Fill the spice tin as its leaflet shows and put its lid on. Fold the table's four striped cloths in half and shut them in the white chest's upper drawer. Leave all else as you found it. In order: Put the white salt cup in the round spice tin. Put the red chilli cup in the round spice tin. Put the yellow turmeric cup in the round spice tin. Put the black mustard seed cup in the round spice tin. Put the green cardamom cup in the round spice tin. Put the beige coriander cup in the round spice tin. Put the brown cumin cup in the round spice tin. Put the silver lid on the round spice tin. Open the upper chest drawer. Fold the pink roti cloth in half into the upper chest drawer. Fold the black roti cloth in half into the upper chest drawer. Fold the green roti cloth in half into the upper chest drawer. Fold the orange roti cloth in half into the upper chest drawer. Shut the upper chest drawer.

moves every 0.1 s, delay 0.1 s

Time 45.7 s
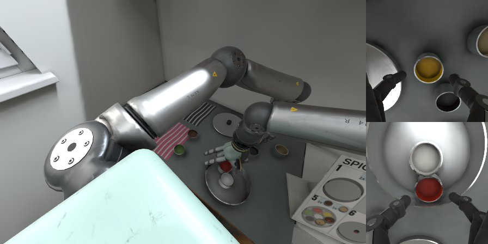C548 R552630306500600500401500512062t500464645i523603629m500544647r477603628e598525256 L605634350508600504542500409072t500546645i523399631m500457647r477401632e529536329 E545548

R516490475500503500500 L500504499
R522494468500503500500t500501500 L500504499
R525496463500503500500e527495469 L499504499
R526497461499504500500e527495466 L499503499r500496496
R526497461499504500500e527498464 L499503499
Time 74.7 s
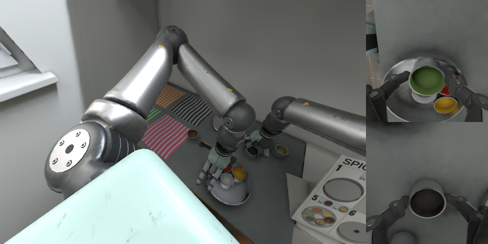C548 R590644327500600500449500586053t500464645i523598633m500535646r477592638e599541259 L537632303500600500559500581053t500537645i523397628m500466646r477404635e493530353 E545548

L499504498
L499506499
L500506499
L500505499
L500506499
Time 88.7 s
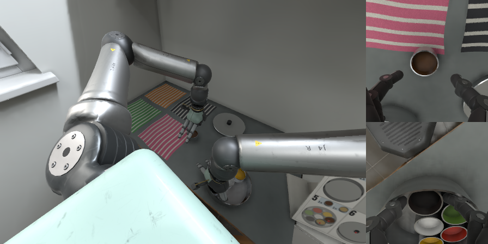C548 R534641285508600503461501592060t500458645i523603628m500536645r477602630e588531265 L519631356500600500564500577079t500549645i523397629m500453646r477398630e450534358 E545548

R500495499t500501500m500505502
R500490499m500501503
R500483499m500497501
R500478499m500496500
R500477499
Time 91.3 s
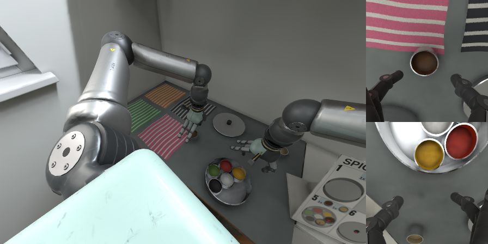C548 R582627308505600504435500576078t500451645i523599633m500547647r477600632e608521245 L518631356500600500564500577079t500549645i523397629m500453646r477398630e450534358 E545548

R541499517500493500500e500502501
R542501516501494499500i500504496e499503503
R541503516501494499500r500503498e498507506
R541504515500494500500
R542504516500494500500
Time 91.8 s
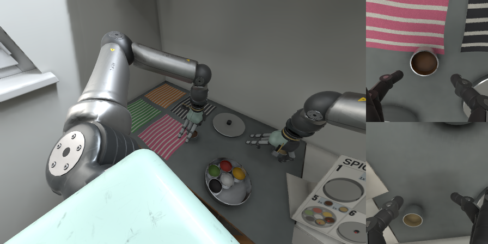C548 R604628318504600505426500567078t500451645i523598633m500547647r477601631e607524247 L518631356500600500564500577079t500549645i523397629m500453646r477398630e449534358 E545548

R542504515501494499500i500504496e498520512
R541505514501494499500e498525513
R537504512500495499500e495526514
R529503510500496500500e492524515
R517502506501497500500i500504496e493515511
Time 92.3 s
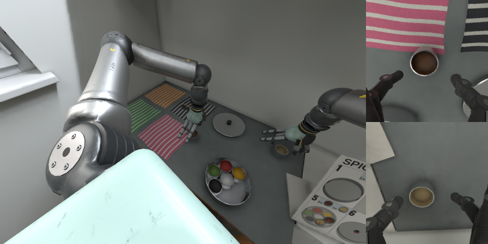C548 R627631327503600505419500558078t500451645i523598633m500547647r477603629e605535253 L518631356500600500564500577079t500549645i523397629m500453646r477398630e449534358 E545548

R508500502i500506494e496509506
R502499499e497508505
Re497504504
Ri500504496
hold
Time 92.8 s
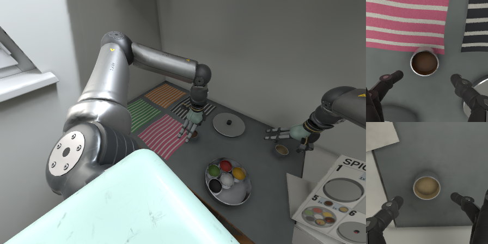C548 R629632328504600506418500557078t500451645i523599632m500547647r477603629e605536254 L518631356500600500564500577079t500549645i523397629m500453646r477398630e449534358 E545548

Rt500501500m500498500 Lt500497500m500502500r500499499
R500500498i500504497 L499500498m500503500
R500502498t500506500i500503498m500491500r500498502 L499501498t500493500i500503502m500510500r500501501
R499506499t500503500i500504497m500498500r500501500 L499505498t500498500i500500499m500502500r500499499
R499510499t500504500m500494500r500499501 L499509498t500496500i500501501m500507500r500499499
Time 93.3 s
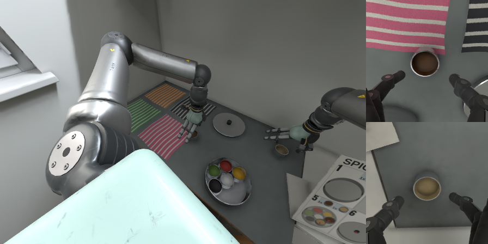C548 R629634329504600506418500557070t500455645i523601630m500542647r477603629e605537254 L518633356500600500564500577069t500545645i523399630m500459646r477399631e449535358 E545548

R500512499t500501500m500502500r500500499 L498510497t500501500i500498498m500497500r500498498
R500512499 L498510497
R500511499t500499500r500503497 L498510497e504502501
R500511498r500502498 L499510498
R499511498 L500510499500500500500
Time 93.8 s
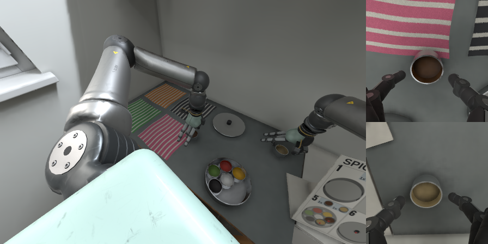C548 R629640329504600506418500557071t500455645i523602629m500543647r477599632e604542255 L517638355500600500564500577071t500545645i523398629m500456646r477399631e450537359 E545548

R500511498 L500510499
R500508498e497514504 L500507499
R500504498r500503498e497512504 L500504498e505502500
Re497507502
Rr500504496
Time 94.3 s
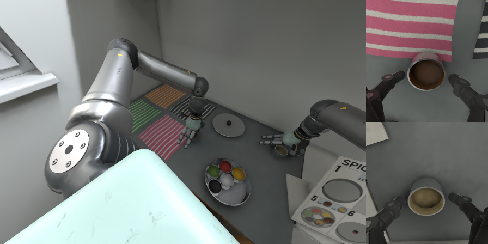C548 R629644329504600506418500557071t500455645i523603629m500543647r477600632e604547256 L517642355500600500564500577071t500545645i523398629m500456646r477399631e451539359 E545548

Rr500503497
hold
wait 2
Rt500504500m500497500 Lt500496500m500504500r500498498
Rt500507500m500493500 Lt500493500m500507500
Rt500510500m500490500 Lt500490500m500510500
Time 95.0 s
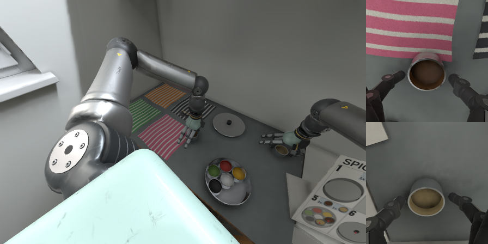C548 R629644329504600506418500557066t500457645i523603629m500541647r477602629e604546256 L517642355500600500564500577066t500543645i523398629m500459646r477400631e451538359 E545548

Rt500504500i500499501m500495500r500500501 Lt500496500i500500501m500505500r500498498
Rt500501500i500500499m500499500r500501500 Lt500499500m500501500
Rt500501500i500500499m500498500 Lt500498500m500501500
Rt500507499i500498502m500489498r500498502 Lm500504500
Rt500512498i500497503m500482496r500494505 Lt500492499i500503502m500512498r500499499
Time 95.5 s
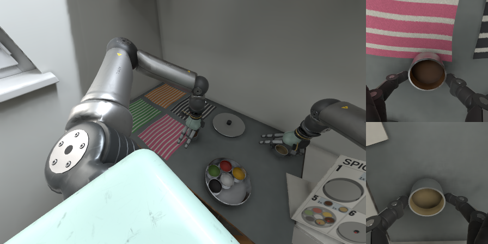C548 R629644329504600506418500557057t500461645i523602629m500536647r477602629e605546256 L517642355500600500564500577057t500538645i523397629m500464647r477400632e451538359 E545548

Rt500514498i500494505m500479495 Lt500488498i500506505m500519496r500503502
Ri500494505m500481496r500494505 Lt500486497i500506505m500520495r500506504
Rt500515498i500494505m500480496r500494505 Lt500485497i500506505m500520495r500506505
Ri500493505r500494505 Li500506505r500504503
Rm500479495r500493505 Li500507505
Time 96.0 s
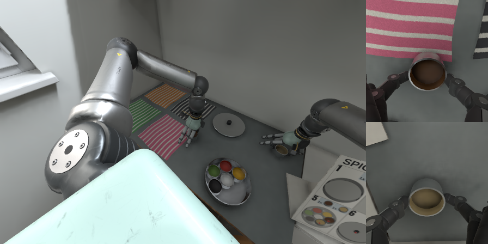C548 R629644329504600506418500557053t500463645i523594636m500534646r477594637e605546256 L517642355500600500564500577052t500536645i523405636m500466646r477409639e451538359 E545548

Ri500493504 Li500507505r500502501
Ri500493504
Ri500493504r500497502 Li500496497r500497498
Ri500493504 Li500497497r500495496
Ri500493504
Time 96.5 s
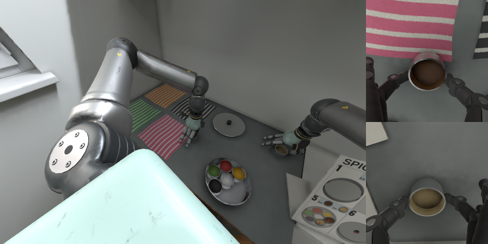C548 R629644329504600506418500557053t500464645i523585642m500534646r477588640e605546256 L517642355500600500564500577052t500536645i523409639m500466646r477409639e451538359 E545548

Li500495496r500497498
Li500493495r500497498
Li500493495r500497498
Li500493494r500497498
hold
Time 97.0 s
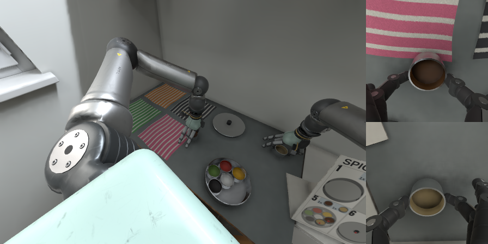C548 R629644329504600506418500557053t500464645i523579645m500534646r477587641e605546256 L517642355500600500564500577052t500536645i523402633m500466646r477407637e451538359 E545548

hold
hold
Ri500507496r500503498
Ri500508496
Ri500508496r500503498
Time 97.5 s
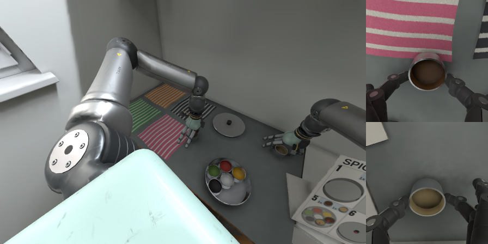C548 R629644329504600506418500557053t500464645i523583643m500534646r477589640e605546256 L517642355500600500564500577052t500536645i523398629m500466646r477406636e451538359 E545548

Ri500508495r500503498
Ri500508495r500503498
Ri500507495r500503498
Ri500507495r500503498
Ri500505496r500503498
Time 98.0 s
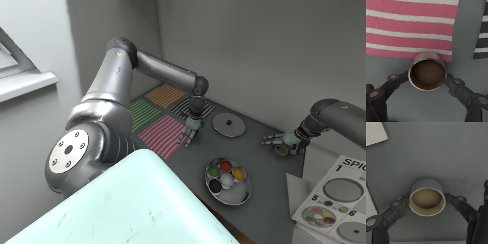C548 R629644329504600506418500557053t500464645i523595635m500534646r477593637e605546256 L517642355500600500564500577052t500536645i523398629m500466646r477406636e451538359 E545548

hold
hold
R499498498i500507494r500506495
R499496498
R499491498r500506495
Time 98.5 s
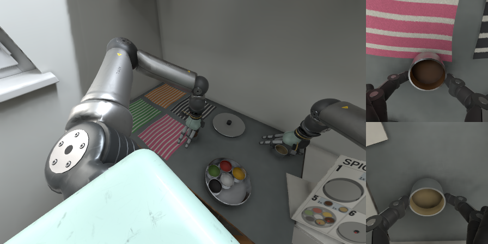C548 R629643329504600506418500557053t500464645i523602630m500534646r477597634e605546256 L517642355500600500564500577052t500536645i523398629m500466646r477406636e451538359 E545548

R499486498r500506495
R498482498r500506495
R497479498
R497477498
R495478496
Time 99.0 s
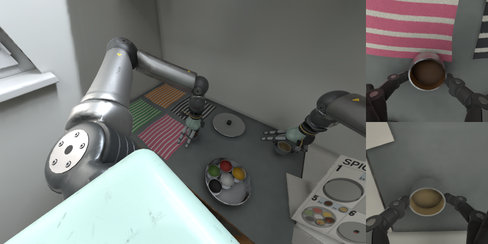C548 R628634329504600506418500557053t500464645i523603628m500534646r477602630e605540254 L517642355500600500564500577052t500536645i523398629m500466646r477406636e451538359 E545548

R488483493499499500500
R480489489499498500500
R472493485500496500500
R467496483500496500500
R465498482500496500500e508491488
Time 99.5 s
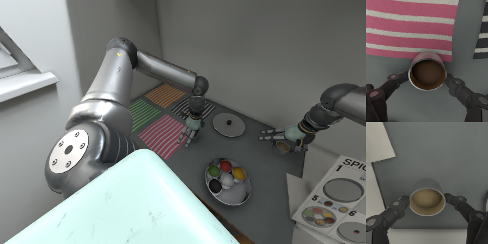C548 R616628323504600506415500553053t500464645i523604628m500534646r477602630e610534248 L517642355500600500564500577052t500536645i523398629m500466646r477406636e451538359 E545548

R464499482500496500500
R464499482500496501500
R465498483500496501500
R466499482500495500500
R467499480500495500500
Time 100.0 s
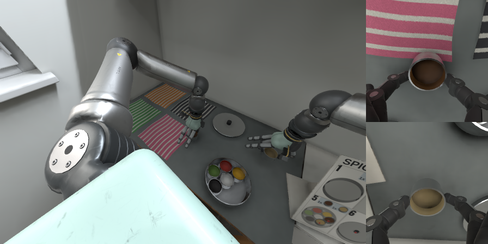C548 R597628314504600506411500546053t500464645i523604628m500534646r477602630e614531242 L517642355500600500564500577052t500536645i523398629m500466646r477406636e451538359 E545548

R469499478500495501500e503496494
R469499476500494501500
R469500475500494500500
R469500475500494500500
R470500475499494500500
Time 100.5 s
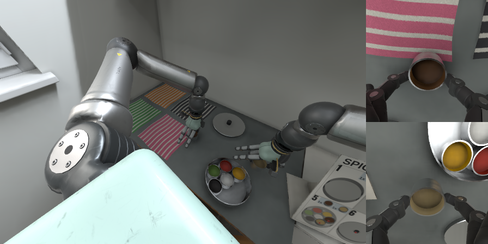C548 R581628302503600507407500537053t500464645i523604628m500534646r477602630e616529239 L517642355500600500564500577052t500536645i523398629m500466646r477406636e451538359 E545548

R470500474499493501500
R470500475500493501500e499497500
R470500475500494500500
R470500474500494500500
R470500475500494500500
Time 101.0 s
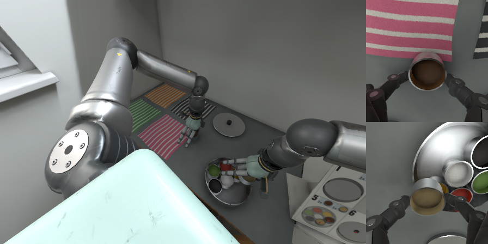C548 R564628289502600507403500525053t500464645i523604628m500534646r477602630e615528240 L518642356500600500564500577052t500536645i523398629m500466646r477406636e452538359 E545548

R471500475500494500500
R472500477499494501500
R474500478499494501500e490498510
R479500482500496500500
R487500488500498500500
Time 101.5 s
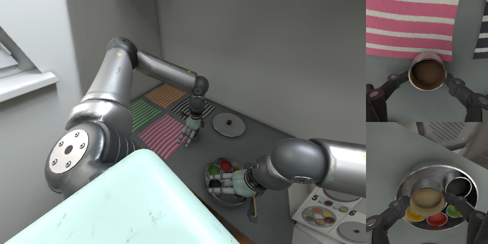C548 R550628277501600507401500515053t500464645i523604628m500534646r477602630e610527245 L518642356500600500564500577052t500536645i523398629m500466646r477406636e452538359 E545548

R494500494
R498499497500499501500
L500499499
hold
hold
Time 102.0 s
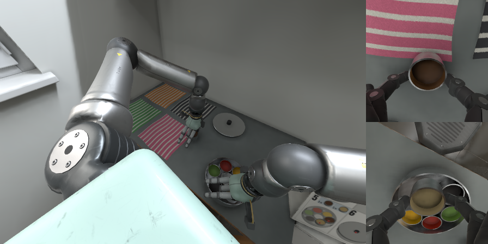C548 R548628276500600507401500513053t500464645i523604628m500534646r477602630e610527246 L517642356500600500564500577052t500536645i523398629m500466646r477406636e451538359 E545548

R500500499
R500501499
R500502499
R500503499
R500503499
R500503498
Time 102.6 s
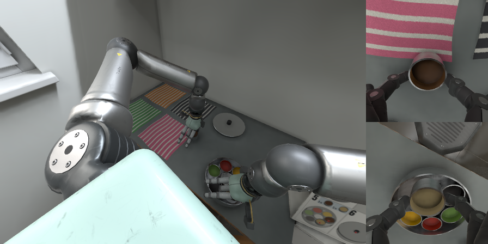C548 R548630276500600507401499513053t500464645i523604628m500534646r477602630e610528246 L517642356500600500564500577052t500536645i523398629m500466646r477406636e452538359 E545548

R500503498
R500503498
R500503498
R500503497
R500502498
